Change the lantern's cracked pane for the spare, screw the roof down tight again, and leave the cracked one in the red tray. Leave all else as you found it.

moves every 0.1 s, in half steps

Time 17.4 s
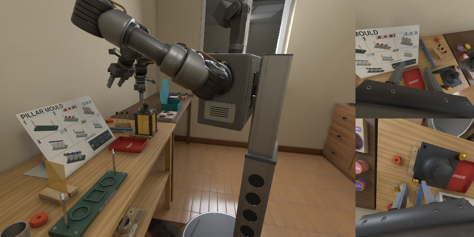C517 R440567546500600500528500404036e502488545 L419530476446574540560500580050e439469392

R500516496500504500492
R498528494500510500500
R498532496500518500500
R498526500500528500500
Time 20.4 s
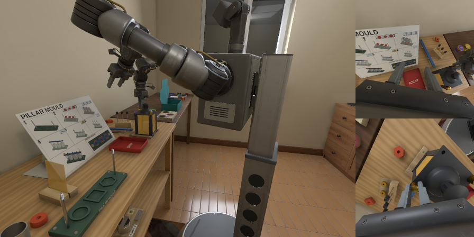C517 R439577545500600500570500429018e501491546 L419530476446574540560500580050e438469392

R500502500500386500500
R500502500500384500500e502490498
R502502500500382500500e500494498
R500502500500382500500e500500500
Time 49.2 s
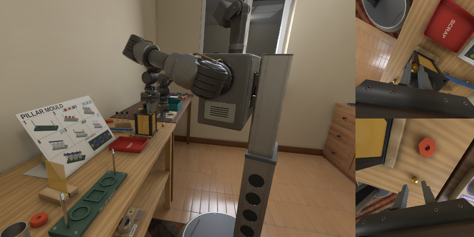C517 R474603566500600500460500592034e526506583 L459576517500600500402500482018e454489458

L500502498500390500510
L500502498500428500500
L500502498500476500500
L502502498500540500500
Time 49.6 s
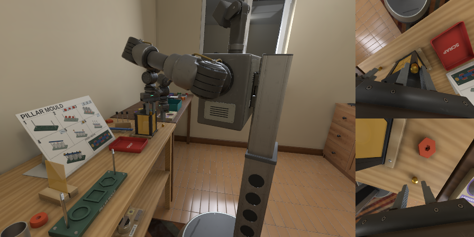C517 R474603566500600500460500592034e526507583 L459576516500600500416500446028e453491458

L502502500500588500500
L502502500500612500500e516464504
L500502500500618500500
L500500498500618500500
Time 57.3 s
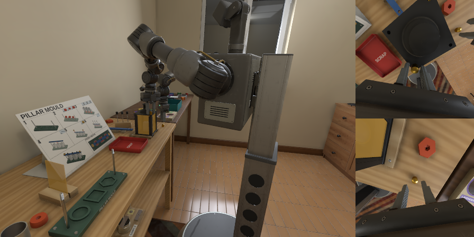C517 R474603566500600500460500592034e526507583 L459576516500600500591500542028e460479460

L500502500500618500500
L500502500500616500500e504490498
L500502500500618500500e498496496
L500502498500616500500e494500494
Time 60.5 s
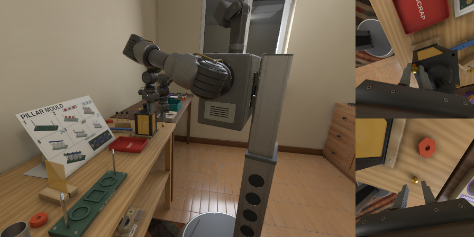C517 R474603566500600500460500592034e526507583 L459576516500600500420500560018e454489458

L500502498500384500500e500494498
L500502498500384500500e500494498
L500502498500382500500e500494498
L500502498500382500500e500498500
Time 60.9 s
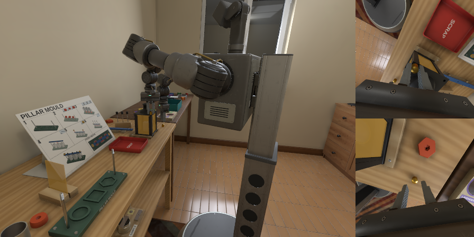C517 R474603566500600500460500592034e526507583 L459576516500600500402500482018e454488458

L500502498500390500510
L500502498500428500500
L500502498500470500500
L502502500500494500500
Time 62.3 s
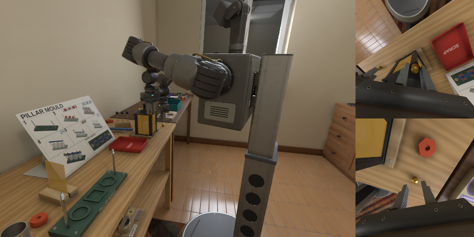C517 R474603566500600500460500592034e526507583 L459576516500600500417500445028e453490458

L500502498500592500500e512470502
L500502500500614500500
L500502500500616500500
L500502500500616500500e516466502
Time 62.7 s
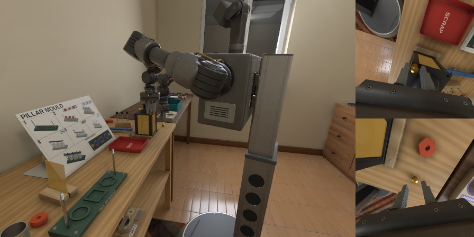C517 R474603566500600500460500592034e526507583 L459576516500600500402500521028e455486458

L500502500500618500500
L500502500500618500500
L500502500500616500500
L500500498500616500500
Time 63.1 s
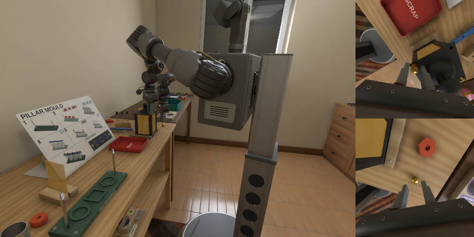C517 R474603566500600500460500592034e526506583 L459576516500600499449501586028e459480459

L500502498500616500500e510480498
L500502500500616500500e504492498
L500502500500618500500e500498498
L500502500500618500500e498498496
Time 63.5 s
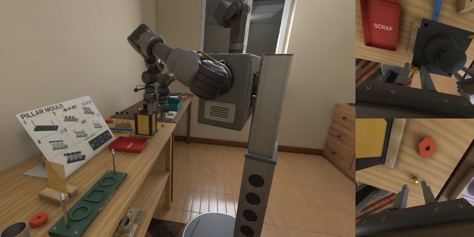C517 R474603566500600500460500592034e526507583 L459576516500600499529501596028e460479460

L500502500502618500500
L500502500500618500500e502492498
L500500500500616500500e500496498
L502502500500616500500e500498498
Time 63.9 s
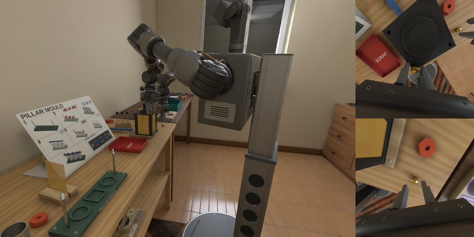C517 R474603566500600500460500592034e526506583 L459576516500600500590500543028e460478459

L500502500500616500500e502494498
L500502500500616500500e502494498
L500502500500616500500e502494498
L500502498500618500500e500496498
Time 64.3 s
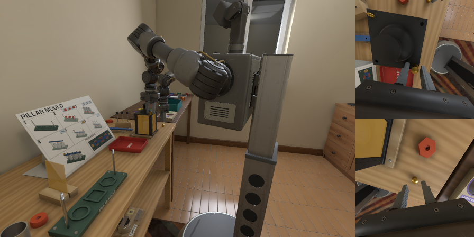C517 R474603566500600500460500592034e526507583 L459576516500600500593500463028e460478459

L500502500500618500500e498496496
L500502500500618500500e502492498
L500502500500616500500e504492500
L500502498500618500500e500496498
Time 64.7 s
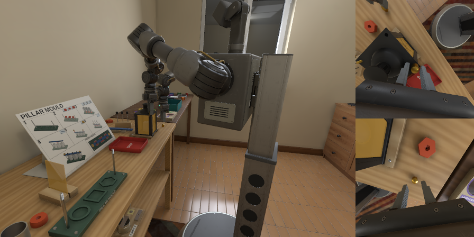C517 R474603566500600500460500592034e526507583 L459576516500600500534500406028e460478459

L502502500500610500472
L500502500500572500500
L500502500500522500500
L500502500500460500500
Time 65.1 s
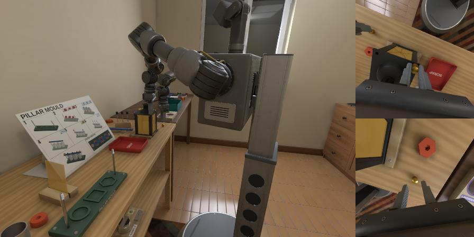C517 R474603566500600500460500592034e526507583 L459576516500600500497500400018e461477459

L500502500500414500500
L500502500500390500500
L500502500500384500500
L500502500500384500500
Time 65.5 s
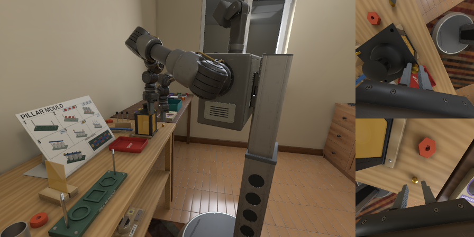C517 R474603566500600500460500592034e526507583 L459576516500600500567500426018e458482459

L500502500500384500500
L500502500500386500500
L500502500500384500500
L500502500500384500500e492510494
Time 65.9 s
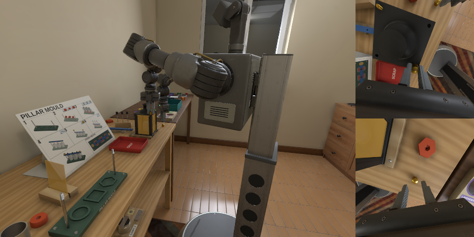C517 R474603566500600500460500592034e526507583 L459576516500600500600500498018e455487458

L500502500502384500500e496500496
L500502500500384500500e500496498
L500502500500386500500e502492498
L500502500500384500500e500494496
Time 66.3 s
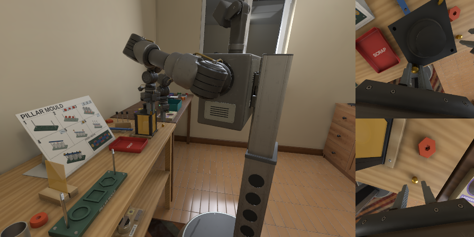C517 R474603566500600500460500592034e526507583 L459576516500600500570500572018e454488458

L500502500500384500500e502492498
L500500500500384500500e500496498
L500500500500386500500e500494498
L500500500500384500500e500492496
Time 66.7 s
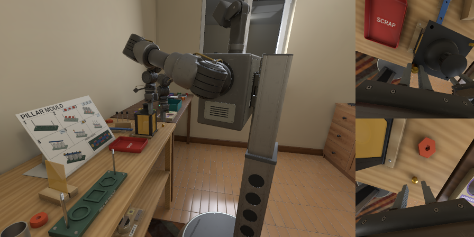C517 R474603566500600500460500592034e526506583 L459576516500600500495500600018e454488458

L500500500500384500500e500494498
L500500500500386500500e502492498
L500502500500384500500e500496498
L500502498500386500500e500494498
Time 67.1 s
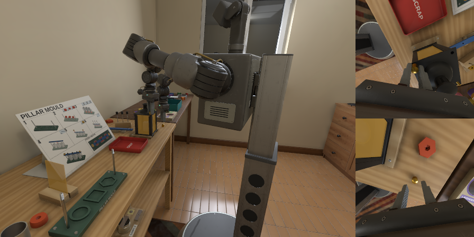C517 R474603566500600500460500592034e526507583 L459576516500600500424500564018e454488458

L500502498500386500500e500494498
L500502500500386500500e500496498
L500502500500386500500e502494500
L500500500500384500500
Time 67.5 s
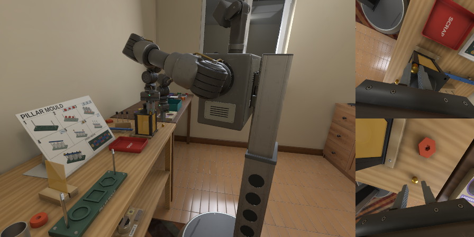C517 R474603566500600500460500592034e526506583 L459576516500600500401500489018e454488458

L500500500500392500500e498500498
L500498500500430500500
L500496500500472500500e508480500
hold
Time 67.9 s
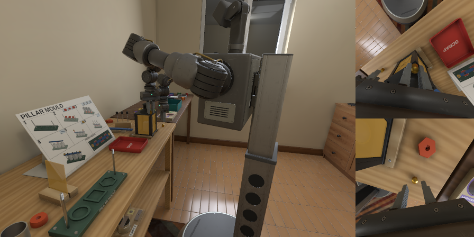C517 R474604566500600500460500592034e526507583 L459575516500600500414500449018e454488458

hold
hold
L500502498
hold
hold
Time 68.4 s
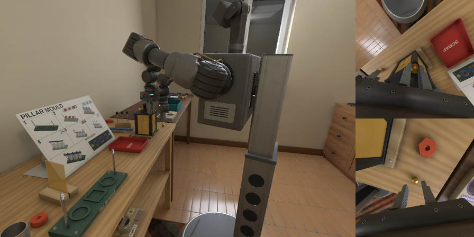C517 R474603566500600500460500592034e526507583 L459575516500600500414500450018e454487458

R502490486500504506530 L502486496500502500500
R502476472500508514500 L502470490500506500500
R504458456498512524500 L504468468500516500500
R508446446498516528500 L510478446500526500500
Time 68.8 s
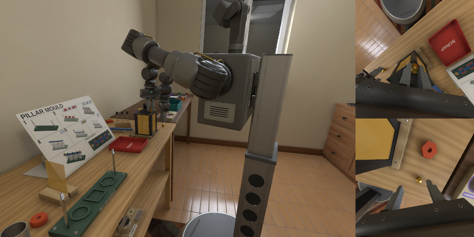C517 R474599561491600500465497594064e530504586 L459570514500600500411500454018e453483455

R506438440496518532500 L510488432500532500500
R500438438496518534500 L508496430500536500500
R494438440496518534500 L508510436500538500500e476482452
R486438444496516534500 L508526444498536500500e480492462
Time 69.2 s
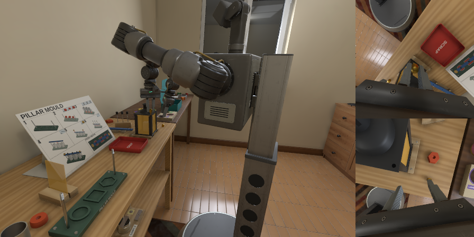C517 R475585549468595500479492597064e537500590 L461569500500600501403500477018e447480444

R476438448494516534500 L508540452498536500500e480506472
R466438452492516534500 L506552456498538498500e480518478
R456436456490516534500 L504560460500538498500
R448436458490516534500e482470480 L504564462500536500500
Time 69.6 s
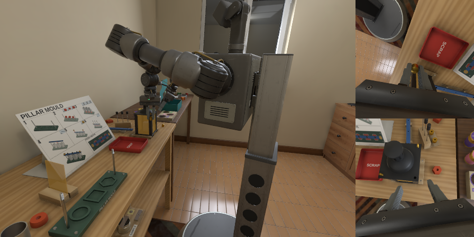C517 R468572539446584501492494599064e535495588 L462579491500600500400500504018e443484439

R446438460492514532500e476470476 L504566464500536500500
R448442464492514530500e474472474 L504570466500536500500
R458454472494510524500 L504574468500536500500
R472468482496508518500 L506574468500536500500
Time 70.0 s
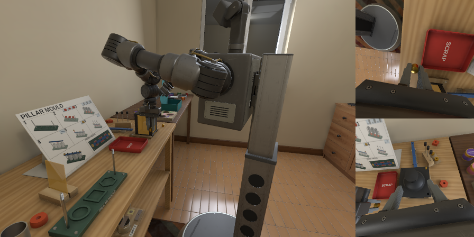C517 R458560531430571503502499600064e530490583 L463593484500600500404500529018e439492438

R486486492498504510500 L506572468500538500500
R496496498 L506570468500536500500
R500502500 L504566472500532500500e494536498
L502560478500526500500
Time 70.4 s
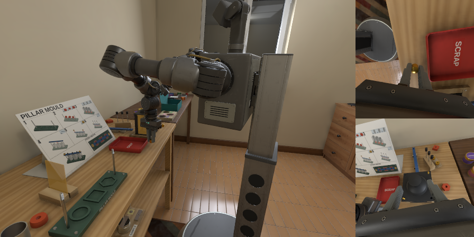C517 R456557530427568503504500600064e529490582 L464607477500600500415501553018e437502437

L500548488
L500536494500506500500
L500520498
hold
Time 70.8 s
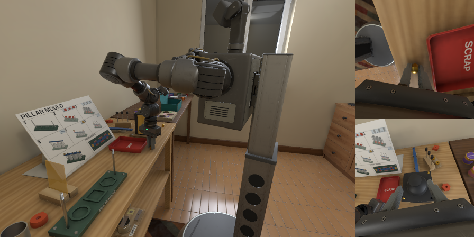C517 R456558530427568503504500600064e529490582 L464614476500600499419501559018e436508437

hold
R488512500500500500490 L502504500502500500516
R476524502 L502502500
R466534502 L500490500
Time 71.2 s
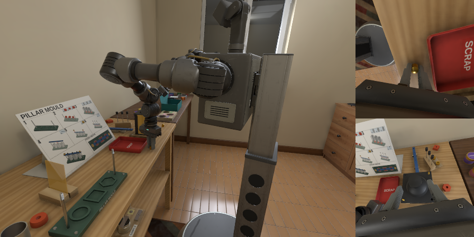C517 R454560530427568503504500600063e528492582 L465614476500600500419500559020e436508436

R464536502 L500476500
R468532500 L500462500
R476526500 L500456500
R486516500 L500462500
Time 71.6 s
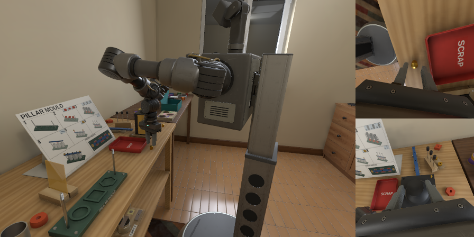C517 R448565531427568503504500600054e525499582 L464608476500600500419500559034e436502435

R494508500500500500460 L500472500498506500500
R500502500498500500460 L500486500498544500500e506470502
R500500500498500500460 L500496502500588500500e508468506
L502502500500610500500
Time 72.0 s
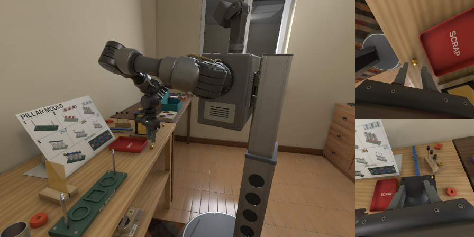C517 R447567531427568503504500600041e525500582 L465603476500600500440500580034e437497435

R500500500500500502460 L500502500500616500500
L500502498500614500500
L500502500500608500500e508480508
L500502500500570500500
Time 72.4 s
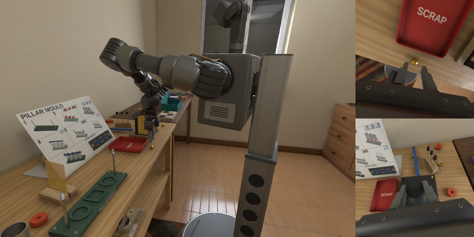C517 R447566531427568503504501600041e526500582 L465603476500600500515500599034e438495437

L500502500
hold
hold
R500490500 L496492506504506500496
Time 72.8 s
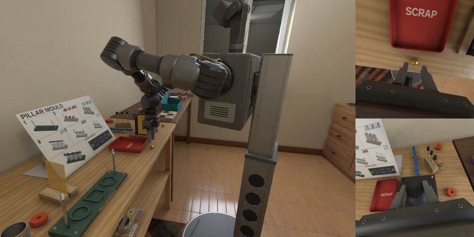C517 R447567531427568503504501600041e526500582 L465603476500600500528500596034e439494437

R500478500 L492480516508514500500
R502470500 L488466524512524500500
R506470506502502500500 L486458530516530502500
R518478530502504500500e526466512 L482452534518534502500
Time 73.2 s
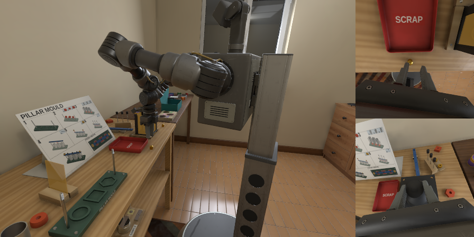C517 R447562531427568503504501600041e526496582 L463598479500600506539495592030e438490434

R530484554500508500500 L482450536518536500500e502454468
R542490576498512500500 L482450536516534502500e502460470
R548490588500512500500 L482448538518534504500e500464466
R552494592500512500500 L482450536518534504500e500470466
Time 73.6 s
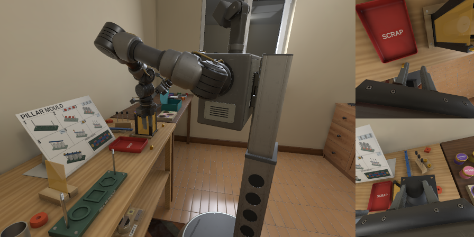C517 R455558545427568508511500599041e538493589 L458586488502598519563484576030e438483427

R552492590500514500500 L482450536518534504500e500470468
R548494586500514500500 L482450536520534506500e502470470
R544494580500512500500 L482448536520534506500e502474470
R536496562500508500500 L484454536518532508500
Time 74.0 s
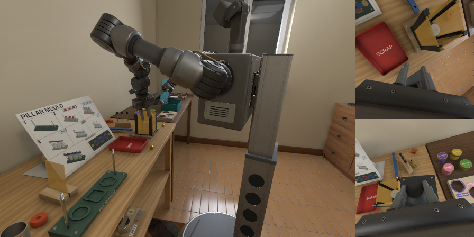C517 R465557563428568515520500598041e555494598 L455575495505595531580478556030e438478422

R524496542500506500500 L488460538518532508500
R510498520 L494470540520532510500
R502500506 L496478544520532512500
L502488548520530512500
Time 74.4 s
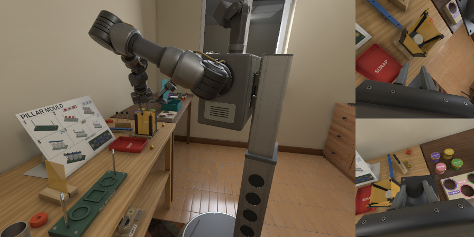C517 R468556569429568516523501597041e561495600 L453568504506590543592478533030e438477420

L510496550520530512500
L516504554520530514500
L518510554520530516500
L520516556522530516500e500522528
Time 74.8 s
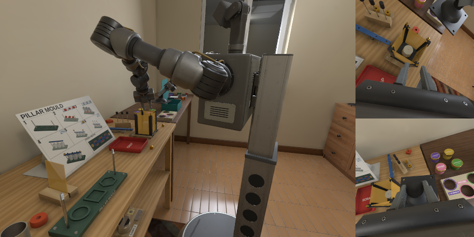C517 R468556569429568517523501597041e561495600 L456568514508584553598485509030e437481423

L522520556522528516500
L522520556520528516500
L522518552518526514500
L518514542516520510500
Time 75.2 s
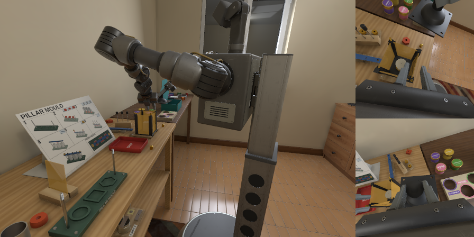C517 R468556569429568517523500597041e561495600 L460571526511577562599496488030e437487430

L514510528512514508500
L506506514506508504500
hold
hold
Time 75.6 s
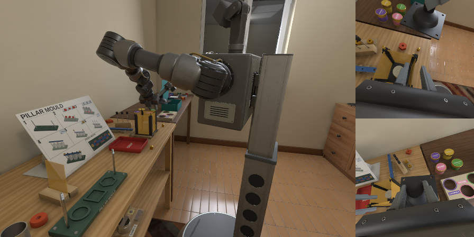C517 R468556569429568517523501597041e561495600 L462572530513574565598500481030e437490432

hold
hold
L502518500500500500488
L502534500
L502546502
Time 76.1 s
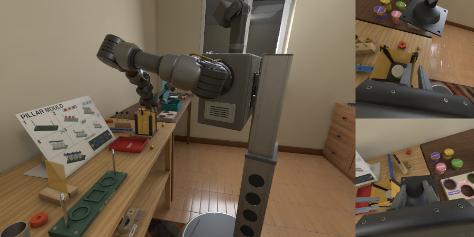C517 R468556569429568517523501597041e561495600 L462577530513575565598500481018e437493433

L500546504
L502544504e500522510
L502536502e500518508
L500520502e500506502
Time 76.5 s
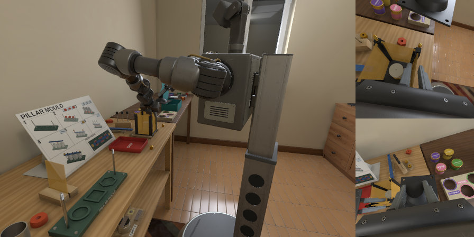C517 R468556569429568517523501597041e561495600 L462585531513575565598500481018e437499435

Le500498500
hold
L502502498500502500482
hold
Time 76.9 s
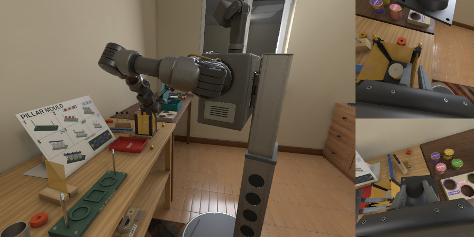C517 R468556569429568517523500597041e561495600 L462585531513574565598500480018e437500435

L500502500
hold
hold
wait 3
L500488498
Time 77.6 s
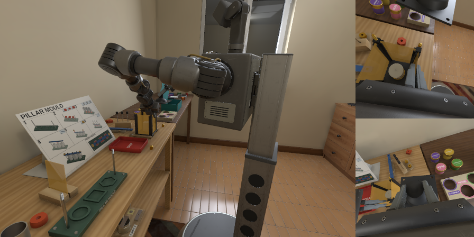C517 R468556569429568517523501597041e561495600 L462585531513574565598500480003e437500435

L500474498
L500456500
L500444500
L500430500
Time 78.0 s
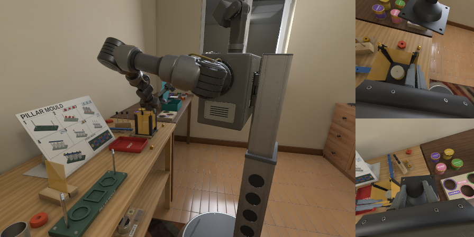C517 R468556569429568517523501597041e561495600 L462577531513574565598500480003e437494434

L502426500e512434484
L500422500e516430484
L500422500
L502422500
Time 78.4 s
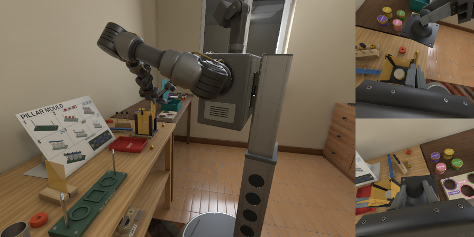C517 R468556569429568517523501597041e561495600 L462561531513574565598500480003e440482431

L500424496
L490428484502500506500
L478438466504500512500
L462456440506498520500
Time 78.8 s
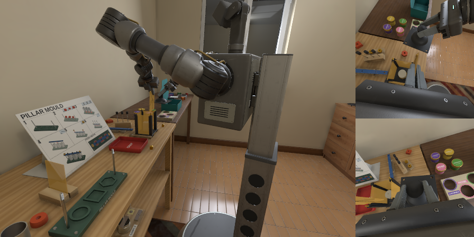C517 R468556569429568516523501597041e561495600 L460546528510574566598504480003e442472424

L448476418506498526500e500460418
L442504408506498532500e494476414
L442528410506500536500e488498422
R500502500 L448554422506500536500e480522438
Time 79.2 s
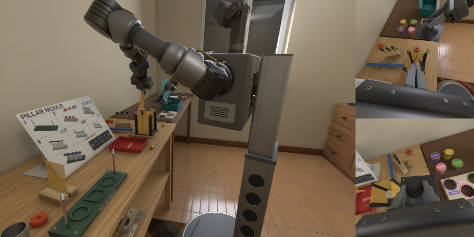C517 R468556569429568517523500597041e561495600 L449545511494571570595526482003e440468408

L452572432506498536500e472546450
L460588442506498534500e460582456
L464592448506498532500e460600458
L466596450506498530500e464614452
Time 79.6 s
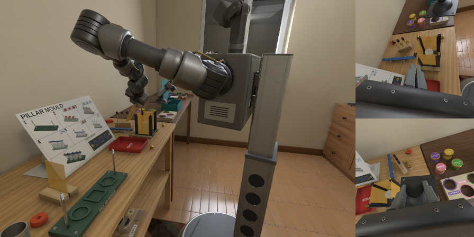C517 R468556569429568517523501597041e561495600 L441559499478565572587547484003e432484398

L468594452506498530500e472632440
L472592454506498530500e482644428
L474586458504498528500e496640428
L476566466504498524500e506610440
